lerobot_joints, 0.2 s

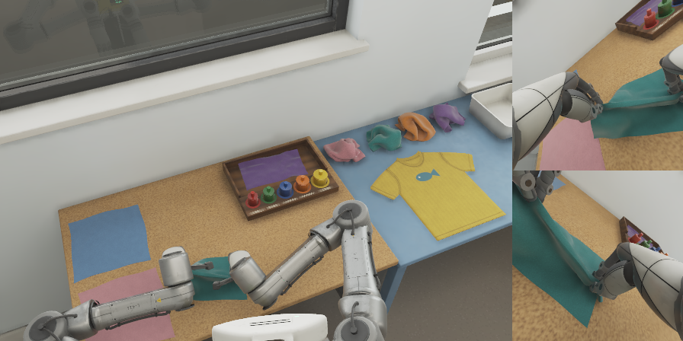R joints 74 46 -85 140 40 -102 119, 514 -77 22, 2 0 -100, 98 -19 2, 0, tips 17 41 135, 25 53 135, 9 53 136, -11 52 132. L joints 67 48 -62 137 48 -101 92, 545 82 95, -2 0 -100, -100 4 2, 0, tips 20 -59 130, 24 -74 135, 6 -66 134, -11 -69 131. Torso joints 561. Base. Camera -232 134 1338, 64 -24 -73, -37 -93 -2
{"right_j1.pos": 73.9, "right_j2.pos": 45.9, "right_j3.pos": -85.0, "right_j4.pos": 140.1, "right_j5.pos": 39.7, "right_j6.pos": -102.4, "right_j7.pos": 119.0, "right_grip.pos": 0, "right_thumb_x.pos": 16.9, "right_thumb_y.pos": 40.8, "right_thumb_z.pos": 134.8, "right_index_x.pos": 25.1, "right_index_y.pos": 53.1, "right_index_z.pos": 135.4, "right_middle_x.pos": 8.8, "right_middle_y.pos": 53.0, "right_middle_z.pos": 136.2, "right_ring_x.pos": -11.5, "right_ring_y.pos": 51.8, "right_ring_z.pos": 131.7, "left_j1.pos": 67.3, "left_j2.pos": 48.0, "left_j3.pos": -61.7, "left_j4.pos": 137.4, "left_j5.pos": 48.1, "left_j6.pos": -101.2, "left_j7.pos": 91.7, "left_grip.pos": 0, "left_thumb_x.pos": 20.4, "left_thumb_y.pos": -59.5, "left_thumb_z.pos": 129.7, "left_index_x.pos": 24.1, "left_index_y.pos": -74.0, "left_index_z.pos": 134.7, "left_middle_x.pos": 5.6, "left_middle_y.pos": -65.9, "left_middle_z.pos": 133.7, "left_ring_x.pos": -11.1, "left_ring_y.pos": -68.7, "left_ring_z.pos": 131.4, "t1.pos": 561.4, "forward.pos": 0.0, "left.pos": 0.0, "turn_left.pos": 0.0}

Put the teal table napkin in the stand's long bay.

{"right_j1.pos": 74.4, "right_j2.pos": 46.2, "right_j3.pos": -84.2, "right_j4.pos": 140.3, "right_j5.pos": 40.7, "right_j6.pos": -102.4, "right_j7.pos": 118.6, "right_grip.pos": 0, "right_thumb_x.pos": 21.8, "right_thumb_y.pos": 77.7, "right_thumb_z.pos": 116.4, "right_index_x.pos": 19.5, "right_index_y.pos": 33.1, "right_index_z.pos": 125.5, "right_middle_x.pos": 4.9, "right_middle_y.pos": 40.5, "right_middle_z.pos": 129.4, "right_ring_x.pos": -11.5, "right_ring_y.pos": 51.7, "right_ring_z.pos": 131.7, "left_j1.pos": 67.3, "left_j2.pos": 48.0, "left_j3.pos": -61.7, "left_j4.pos": 137.4, "left_j5.pos": 48.1, "left_j6.pos": -101.2, "left_j7.pos": 91.8, "left_grip.pos": 0, "left_thumb_x.pos": 22.3, "left_thumb_y.pos": -78.9, "left_thumb_z.pos": 118.4, "left_index_x.pos": 23.1, "left_index_y.pos": -58.6, "left_index_z.pos": 130.5, "left_middle_x.pos": 5.7, "left_middle_y.pos": -59.7, "left_middle_z.pos": 131.2, "left_ring_x.pos": -11.1, "left_ring_y.pos": -69.4, "left_ring_z.pos": 131.5, "t1.pos": 561.4, "forward.pos": -0.1, "left.pos": 0.2, "turn_left.pos": 0.0}
